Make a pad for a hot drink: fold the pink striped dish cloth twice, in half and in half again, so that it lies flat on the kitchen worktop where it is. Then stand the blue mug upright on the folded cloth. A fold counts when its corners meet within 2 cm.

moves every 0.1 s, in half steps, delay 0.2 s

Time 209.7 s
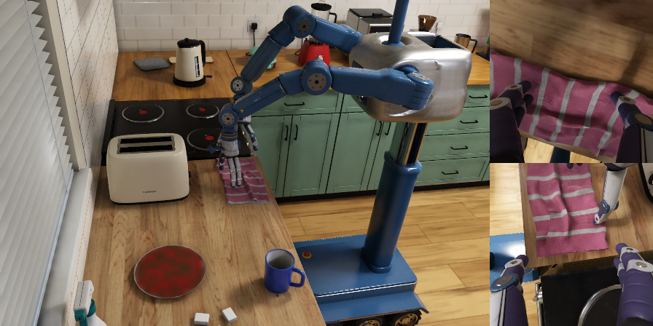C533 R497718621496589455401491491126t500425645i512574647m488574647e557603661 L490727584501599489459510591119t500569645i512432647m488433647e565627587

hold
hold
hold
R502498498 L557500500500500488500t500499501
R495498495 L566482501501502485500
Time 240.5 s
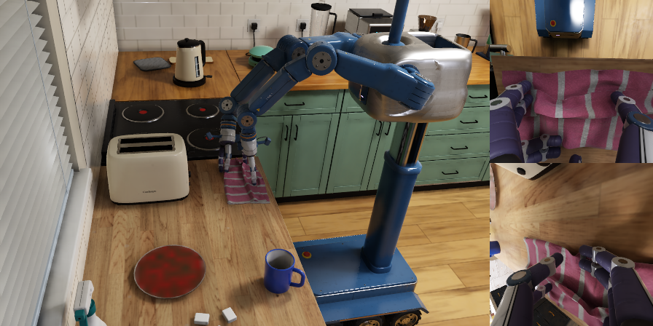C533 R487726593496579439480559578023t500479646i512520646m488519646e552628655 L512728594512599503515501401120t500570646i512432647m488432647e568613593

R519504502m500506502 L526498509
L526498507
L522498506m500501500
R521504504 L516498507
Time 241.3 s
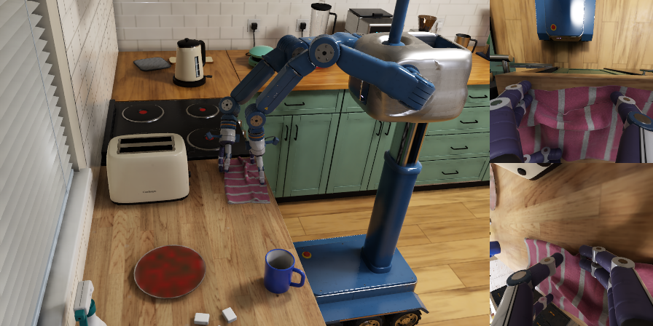C533 R487726593496579439480559578023t500479646i512520646m488519647e552628655 L518728596511599503515502401119t500569645i512432647m488432647e570608596

Rm500507502
Rm500507502
hold
Rm500507502
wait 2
Rm500508502 L507490507502494491500
L510482508505486485500
L510480510507480482500
L509484514507478482500
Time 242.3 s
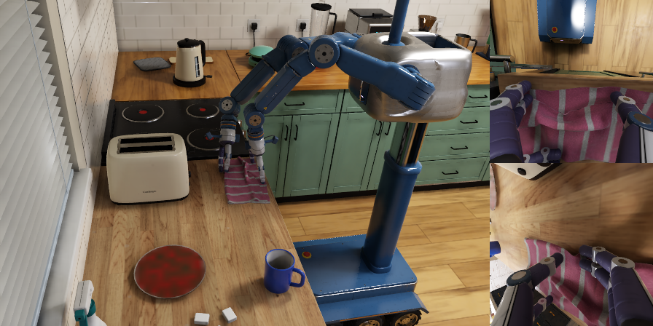C533 R487726593496579439480560578023t500479646i512520646m488519646e552628655 L519727596515599505519502402119t500569645i512432647m488432647e570609596

R521506504 L508486521505474485500
L505490524504470489500
Rm500508502 L505492524505468493500
L502496522505470493500
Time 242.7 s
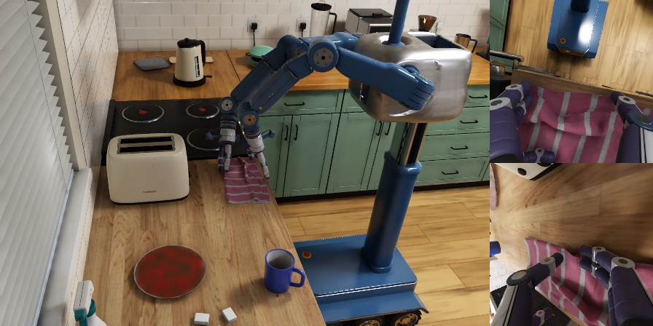C533 R487726593496579439480560578023t500479646i512520646m488520646e552628655 L520724599525596512536502407119t500569645i512432647m488432647e569611593

L498504519505478495500
L497512513504488497500
R519504504 L498508509
Rm500509502 L503502505
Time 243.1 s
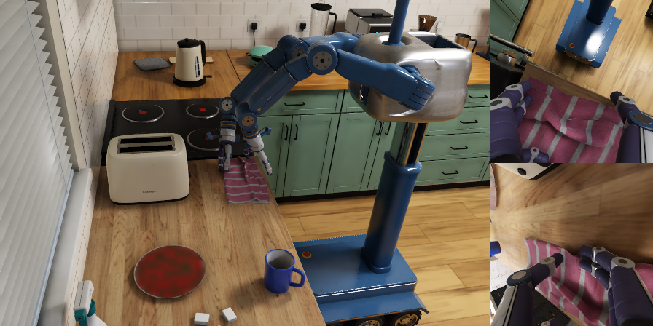C533 R487726593496579439480559578023t500479646i512520646m488519646e552628655 L519725603526595519553502415119t500569645i512432647m488432647e568613592

R521506504
hold
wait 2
L503498504
hold
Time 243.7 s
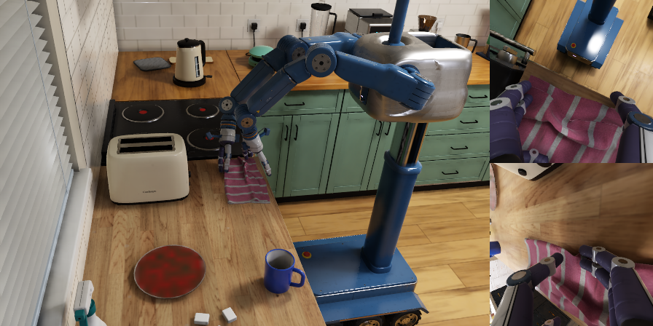C533 R486726593496579439480560578024t500479646i512520646m488520647e552628655 L518726603526595519554502416119t500569645i512432647m488432647e568614592

L503498504
Rm500508502
hold
hold
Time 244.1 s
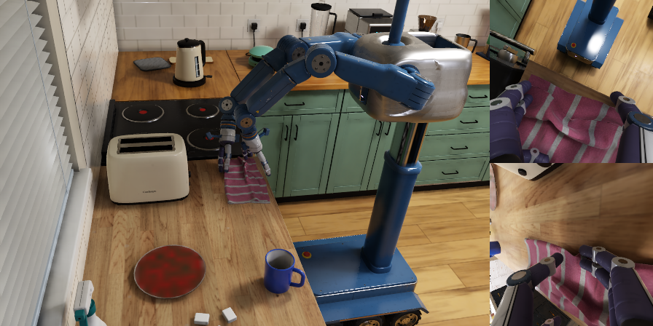C533 R486726593496579439480560578024t500479646i512520646m488520647e552628655 L518726603526595519554502416119t500569645i512432647m488432647e568615592

L507500503
L507504503
L505508503
L505510505
L507510505
L505508505502500500500
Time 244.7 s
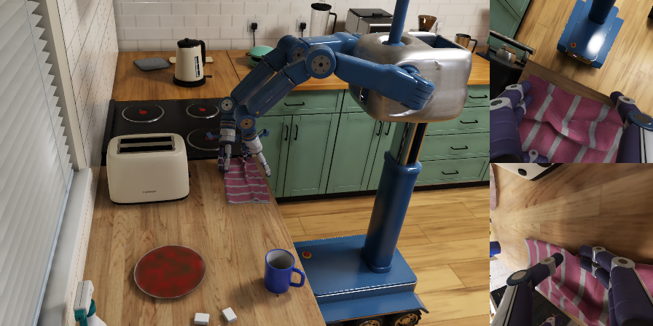C533 R486726593496579439480560578024t500479646i512520646m488520647e552628655 L518727603526595519554502416119t500569645i512432647m488432647e567616591

L507496503
hold
L505498505
hold
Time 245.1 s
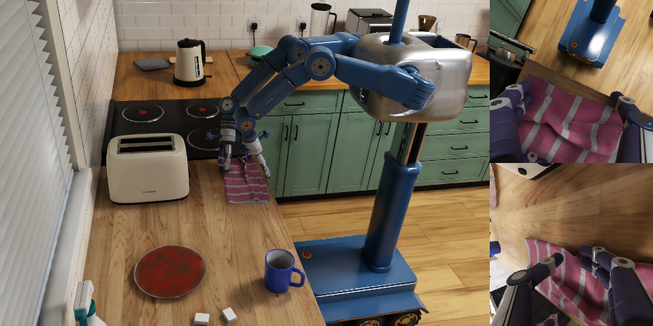C533 R487726593496579439480559578024t500479646i512520646m488520647e552628655 L518728603526595520554503416120t500569645i512432647m488431646e567617591

hold
hold
hold
L509498506
L515498505
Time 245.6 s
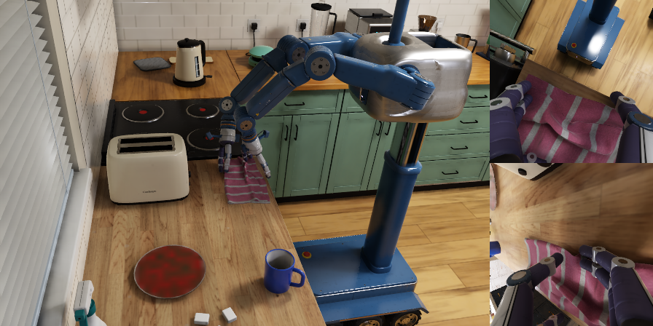C533 R487726593496579439480559578024t500479646i512520646m488520647e552628655 L518728603526594520554502416119t500569645i512432647m488432646e567617591

L520498506
L522500508
L522500508
L522498508
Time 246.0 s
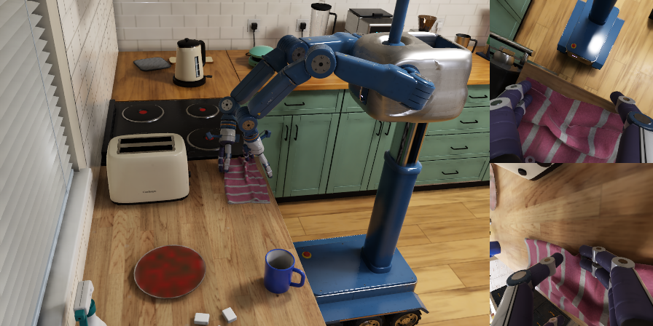C533 R487726593496579439480560578024t500479646i512520646m488520647e552628655 L520728603526595520554503416120t500569645i512432647m488432646e567615592

L520498508m500502501
L516500507
L511500506
Lm500503501
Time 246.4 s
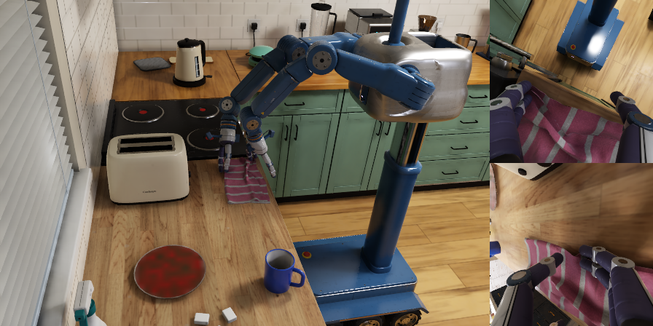C533 R487726593496579439480560578024t500479646i512520646m488520647e552628655 L523728604526595520554503416120t500569645i512432647m488431646e568613594

hold
hold
L508482498m500504501
L508468488
L508468468498502500500m500502501
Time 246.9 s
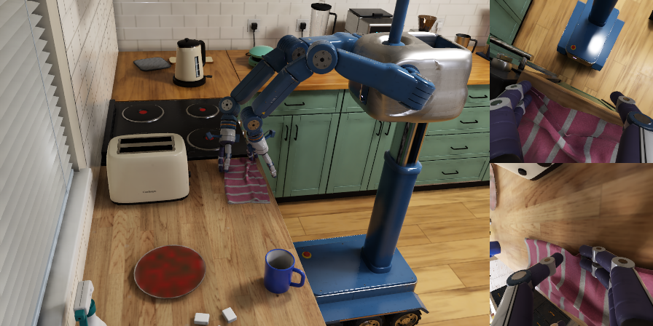C533 R487726593496579439480560578024t500479646i512520646m488520647e552628655 L523728604526595520554503416120t500569645i512432647m488431646e568612594

Rm500507503 L510478447496502501500m500499500
L505488436496500503500
L500494433495500505500
L497498433495502505500
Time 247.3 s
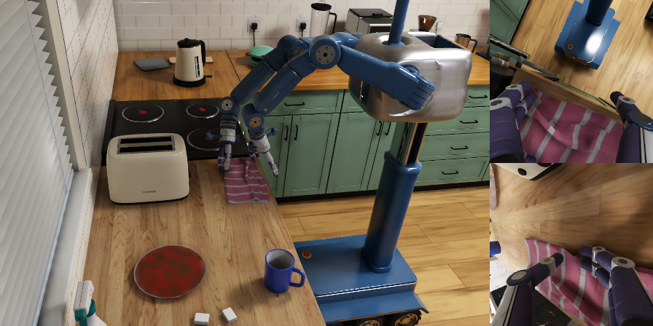C533 R487726593496579439480560578024t500479646i512520646m488520647e552628655 L525723596526595518554501416119t500569646i512432647m488433647e570606588

L496502440495502505500
Rm500507501 L493510455
L492516473
L496512489
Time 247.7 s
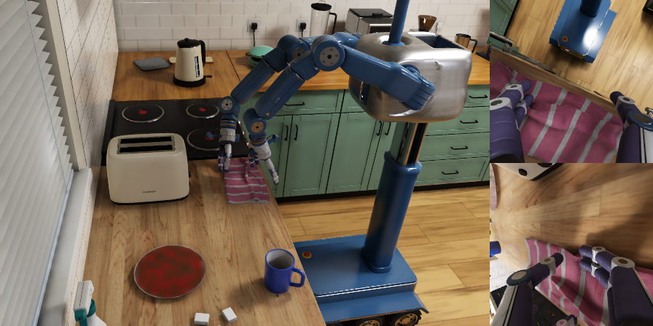C533 R487725593496579439480559578024t500479646i512520646m488520648e552628655 L523723582522596515554501416119t500569646i512432647m488433647e569606580

R521506504m500507501
hold
hold
R521506504
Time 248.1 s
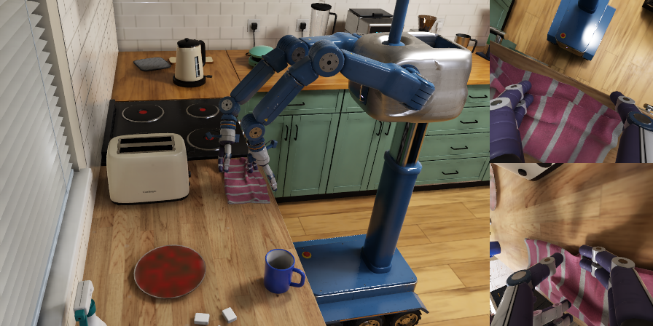C533 R486726593496579439480559578024t500479646i512520646m488520647e552628655 L522726579522596515554500416119t500569646i512432647m488433647e569608578

hold
L501500504
L499504504
L497506505
L498508502
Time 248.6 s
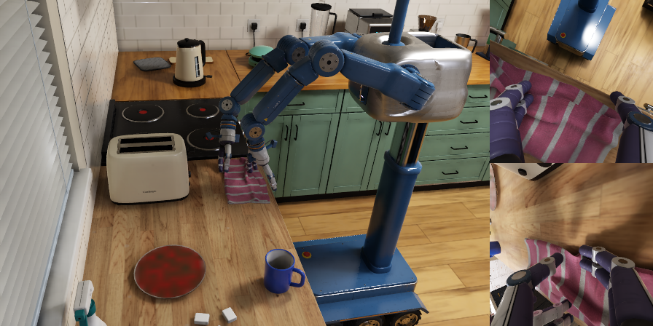C533 R486726593496579439480560578024t500479646i512520646m488520647e552628655 L522726580522596514554500416119t500569646i512432647m488433647e568609578

L502510502
L502510502
L503510504
L505498503m500499500
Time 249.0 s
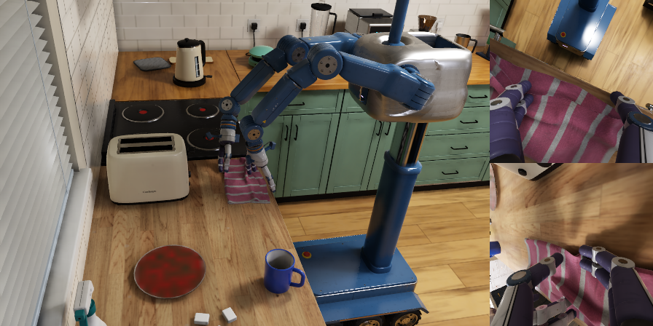C533 R486726593496579439480560578024t500479646i512520646m488520647e552628655 L521728580522596514554500416119t500569646i512432647m488433647e568610578

Lm500499500
hold
hold
hold
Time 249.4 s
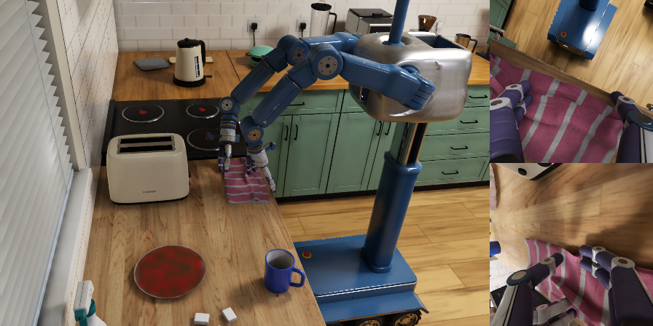C533 R487726593496579439480560578024t500479646i512520646m488520646e552628655 L521728580522596515554501416119t500569646i512432647m488432647e568611578

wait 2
L507498503
L511500504
L517500505m500501499
L522500506
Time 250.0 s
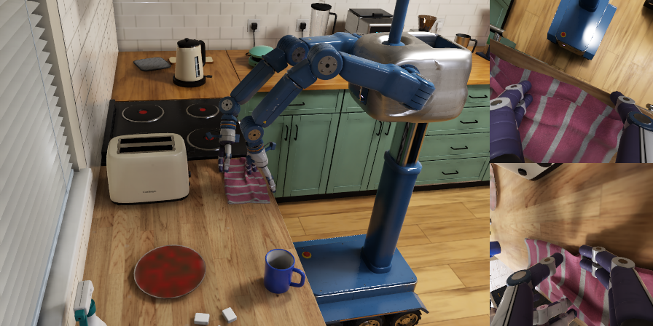C533 R487726593496579439480560578024t500479646i512520646m488520646e552628655 L521728580522596514554500416119t500569646i512432647m488432647e568610578

L524500507m500501500
L524500507
L522498506
Rm500506502 L522500506
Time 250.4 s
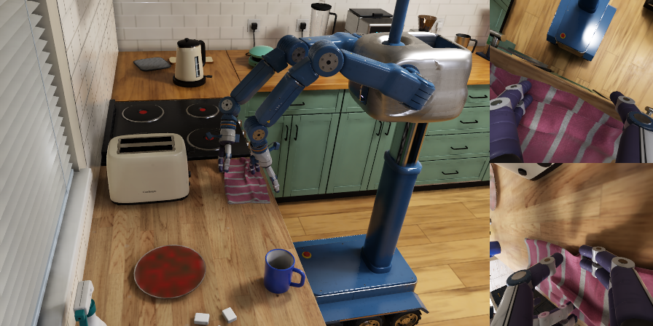C533 R487726593496579439480560578024t500479646i512520646m488520646e552628655 L525728581522597514554501416119t500569646i512432647m488432646e569608579

L520500506500500500500
L517498505
L513498503
hold
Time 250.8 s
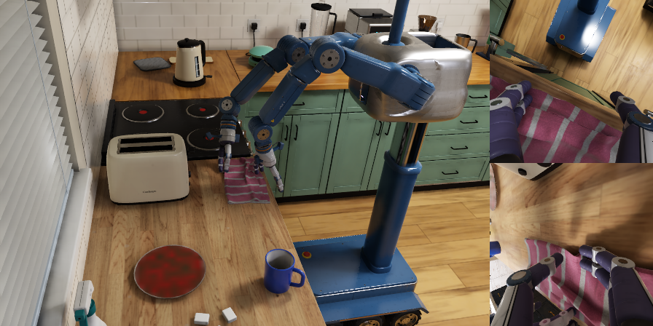C533 R487726593496579439480560578024t500479646i512520646m488520647e552628655 L529728581522597514554500416119t500569646i512432647m488432646e569606580

hold
R521490504t500504500i500497500m500501502 L502482498500504502500
R526474505t500506500i500495500m500496500 L500468488498506502500
R534470505m500493499 L493468467495512507500
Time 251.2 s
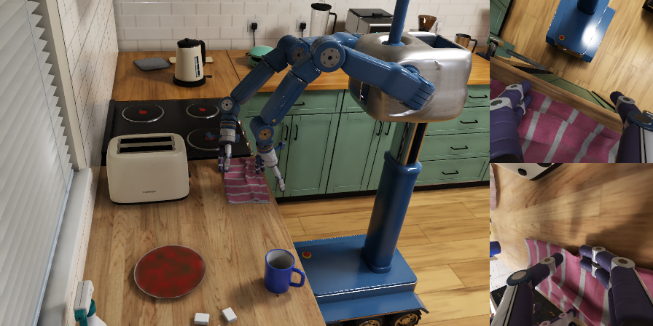C533 R487726593496579439480559578024t500479646i512520646m488520647e552628655 L529728581522597514554500416119t500569646i512432647m488432646e570605580

R542476506497498496500t500506500i500495500m500491499 L488480449494518509500
R546488507t500505500i500495500m500493499 L484490442494522511500
R542492508499498496500t500505500i500495500m500494500 L478494441495524513500
R538496506499498494500t500506500i500495500m500494500 L467496448493526516500
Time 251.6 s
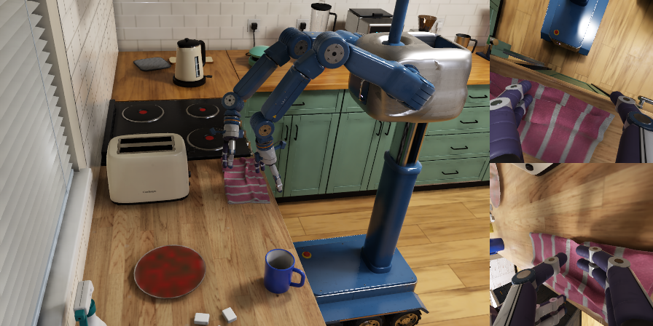C533 R491721594497579438481560578012t500486646i512514647m488515647e554621654 L527723573518598509545500411119t500569646i512432647m488432646e571601577

R537498509499496494500t500505500i500495500m500495500 L458498454491526518500
R535504509499496494500t500505500i500495500m500494500 L457502460491526518500
R532508508499498494500i500495500m500495500 L460504463493524516500
R526516505t500503499i500498499m500498499 L474514475496516511500
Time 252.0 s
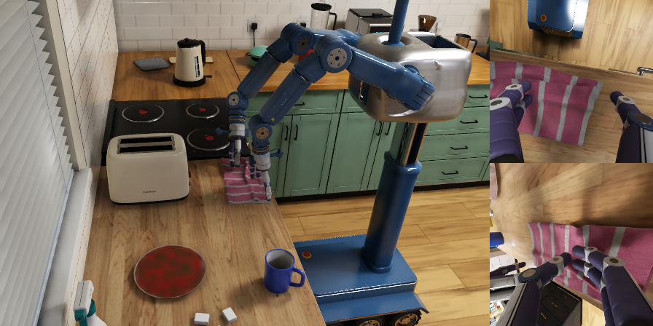C533 R497722596501579439482560578000t500492646i512509647m488508647e555616653 L519723562508600502528500404119t500569646i512432647m488432646e572602571

R519520502500498498500t500507497i500495498m500495498 L489520488497508507500
R513514502t500510495i500493497m500493496 L500516498
Rt500513494i500491496m500490496
R510496500t500506497i500496498m500495498
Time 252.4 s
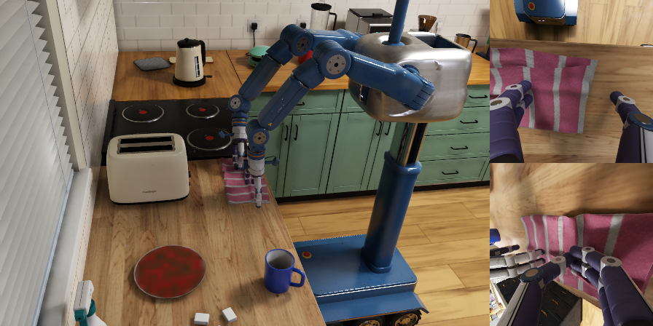C533 R500726597503579439483560578000t500496645i512505646m488505646e555618654 L513726557502600499518499402119t500569646i512432647m488432646e571605568

Rt500501500i500499500m500498500
Rm500499500
Ri500499500
Rt500501499 L504498501
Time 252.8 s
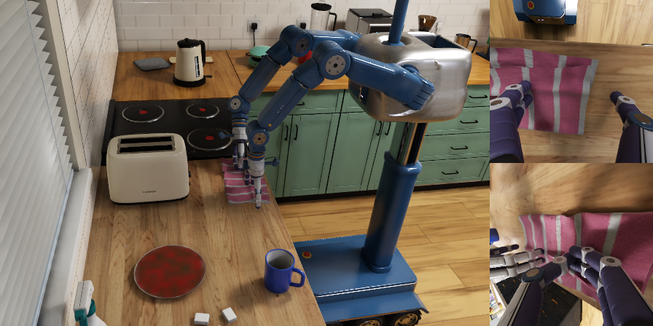C533 R500726597503579439483560578000t500496645i512505646m488505647e555619654 L513727557501600499518499402119t500569646i512432647m488432646e570606568

L506496501
hold
Rm500498499
Rt500502499
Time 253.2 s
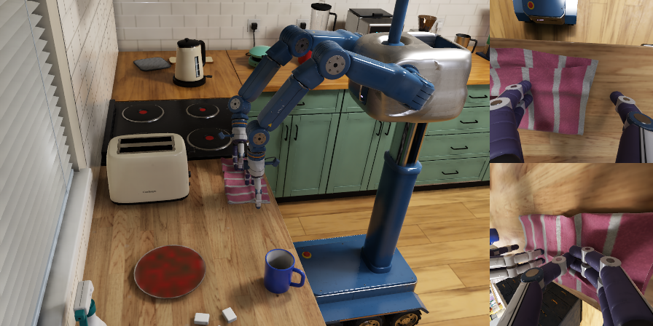C533 R500726597503579439483560578000t500496645i512505646m488505647e555619654 L513727557501600499518499402119t500569646i512432647m488432646e570606568

hold
Rm500498499
hold
hold
hold
hold
hold
hold
hold
L504498501
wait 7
R509498502 L494498499499500504500
R509500502 L485498497499500506500
R509502502 L483498497
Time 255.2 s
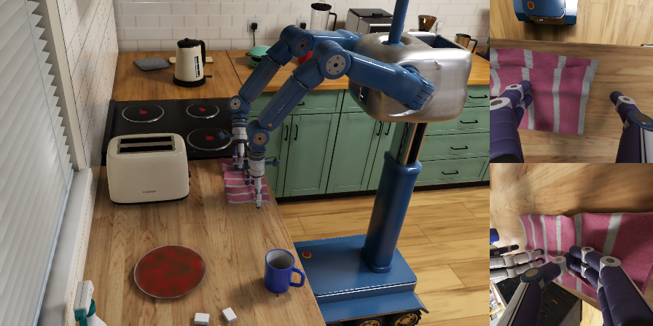C533 R500726597503579439483560578000t500496645i512505646m488504646e555619654 L513726557501600499518499402119t500569646i512432647m488432646e571606568

R509502502 L487500497
R510502500 L496504499
R510502500t500505498i500497498m500496498 L502508500
Rt500510496i500493497m500493497 L504508501
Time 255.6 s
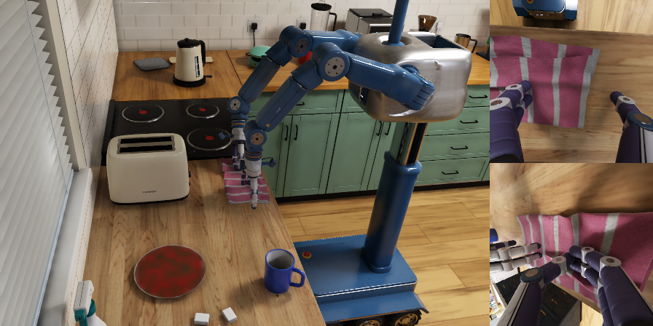C533 R500727598503579439483560578000t500496645i512505646m488504646e554619654 L509727556499600498518499402119t500569646i512432647m488432646e570608568

R510500500t500513494i500491496m500491496 L504506501
Rm500491496
hold
hold
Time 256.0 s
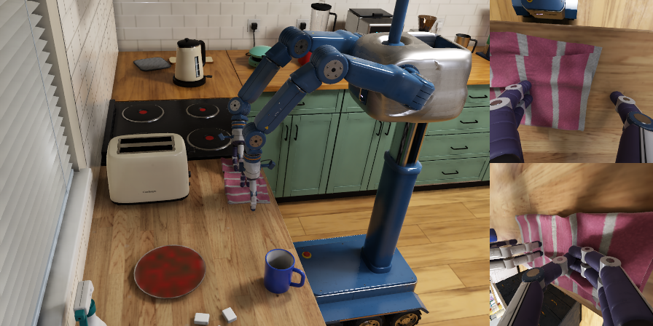C533 R500728598503579439483560578000t500498644i512504646m488504646e554620654 L509729556499600498518499402119t500569646i512432646m488432646e569609567

L504500501
hold
hold
Li500499500
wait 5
Li500500501
hold
Lm500500501
hold
hold
Lm500500499
Lm500500499
Li500500499
hold
hold
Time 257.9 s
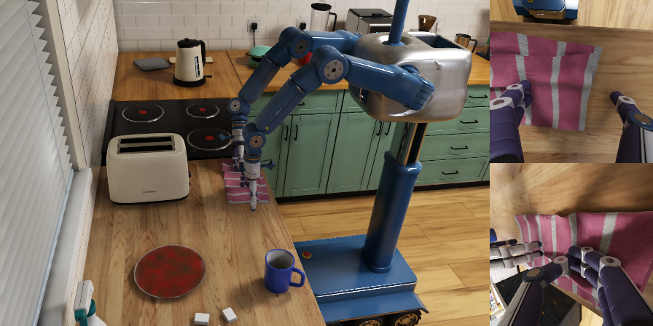C533 R500728598503579439483560578000t500498644i512504646m488503646e554620654 L509729556499600499518499402120t500569645i512432647m488432646e569609567

R510498498 L504502501i500501500
R510500498
L505502505
L502502510498500500500
L501502516m500500501
L500502520
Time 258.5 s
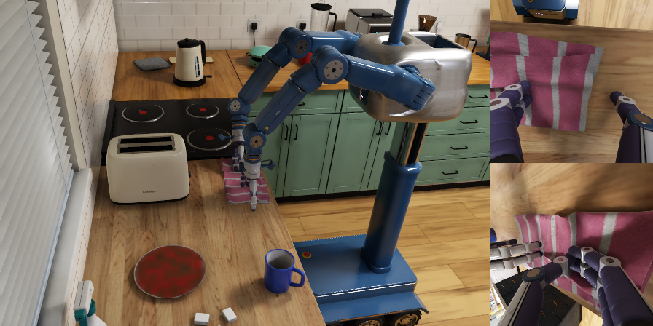C533 R500729598503579439483560578000t500498644i512504646m488503646e554621654 L509729557498600499518499402119t500569645i512432646m488432646e569609568

L501502522
L501502524
L499502527
L499502527
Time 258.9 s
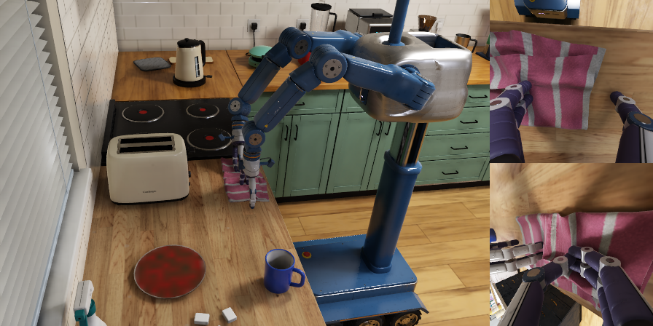C533 R500729598503579439483560578000t500498644i512504646m488503646e554621654 L508729561498600499518499402119t500569645i512433646m488432647e569609571

L499502527i500499501
L501504524
L501504522m500500499
L502504518
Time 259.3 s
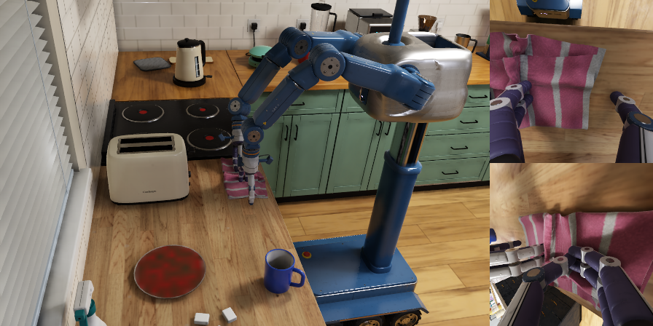C533 R500729598503579439483560578000t500498644i512504646m488503646e554621654 L507729566498600499518499402119t500569646i512432647m488432647e568610574

Li500499500m500499499
hold
Lm500499500
Li500499499
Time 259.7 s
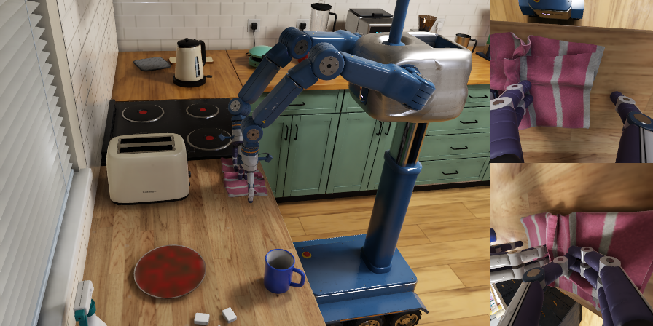C533 R500729598503579439483560578000t500498644i512504646m488503646e554621654 L507729568498600499518499402120t500569646i512432647m488432646e568610576

hold
L504502501
L505502495
L507502484
L509502476i500501501m500501501
L510500467i500503501
L509500465i500504501m500503501
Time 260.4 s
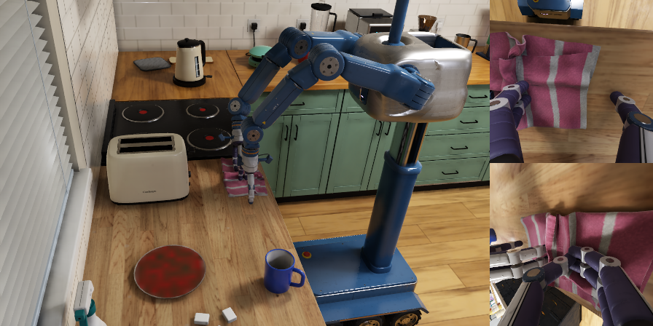C533 R500729598503579439483560578000t500498644i512504646m488503646e554621654 L508729565498600499518499402122t500569646i512429645m488430646e568610574

L510500467i500505501m500504501
L508500470i500505502m500505501
L509500474
L508500480i500504502m500504501
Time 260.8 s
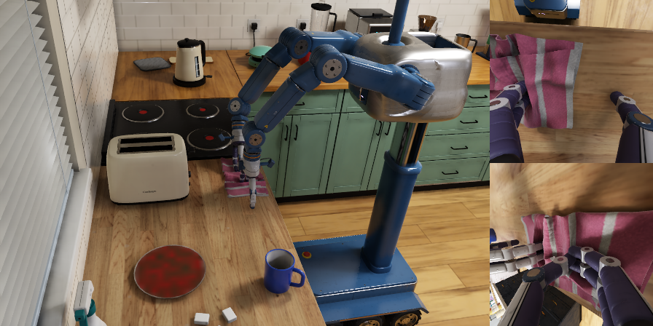C533 R500729598503579439483560578000t500498644i512504646m488503646e554621654 L509729559498600499518499402121t500569645i512431646m488430646e569609570

L506502489
L505502493i500505501
hold
hold
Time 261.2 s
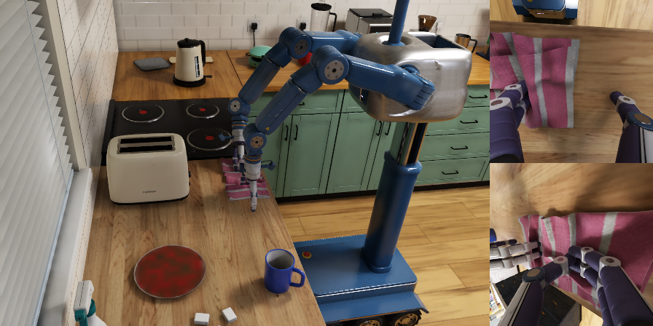C533 R500729598503579439483560578000t500498644i512504646m488503646e554621654 L509729556498600499518499402120t500569646i512431646m488432647e569609567

hold
hold
hold
hold
Lm500502501
Li500505502
hold
hold
hold
hold
hold
hold
hold
hold
hold
Lm500501500
hold
hold
hold
hold
Li500505501
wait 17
Li500504502m500500501
hold
hold
Lm500501500
hold
Li500505501
hold
hold
Lm500501500
hold
L504496501
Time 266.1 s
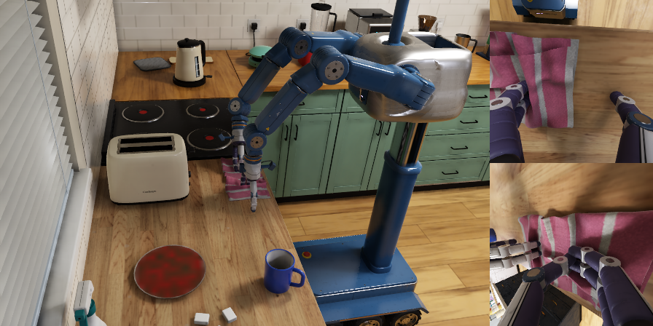C533 R500729598503579439483560578000t500498644i512504646m488503646e554621654 L509729555498600499518499402119t500569646i512432647m488432647e569609566

L505488503
L500484510
L497486517i500499500m500499500
L494492522i500497499
L497500523i500496499
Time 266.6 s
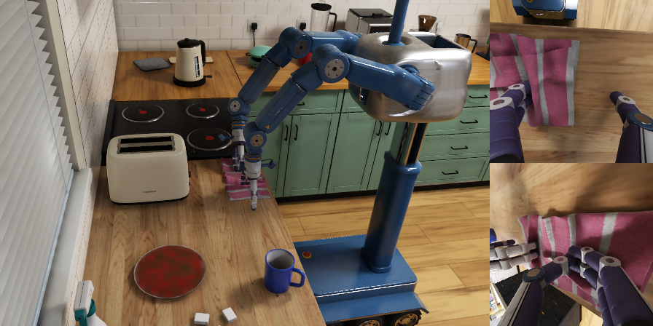C533 R500729598503579439483560578000t500498644i512504646m488503646e554621654 L509727556499600498518499402117t500569646i512436648m488433647e570608568

L499508516
L502512508
L503512504
hold
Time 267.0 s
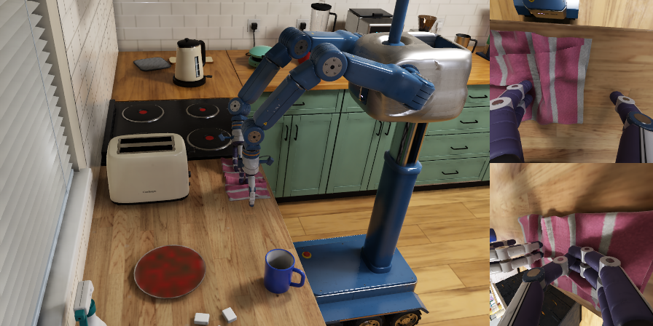C533 R500729598503579439483560578000t500498644i512504646m488502646e554621654 L508727560499600498518498402119t500569646i512433647m488431647e569609571

L505504505m500501500
L504504509
L503502516
L502502520
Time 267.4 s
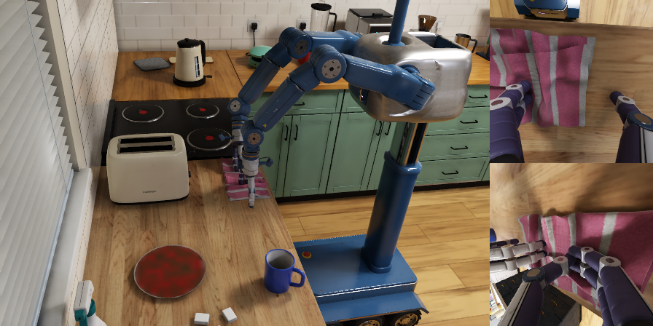C533 R500729598503579439483560578000t500498644i512504646m488503646e554621654 L507729561498600499518499402119t500569646i512432647m488432647e569610571

L501502522
L501504524
L501504524
L501504524m500499500
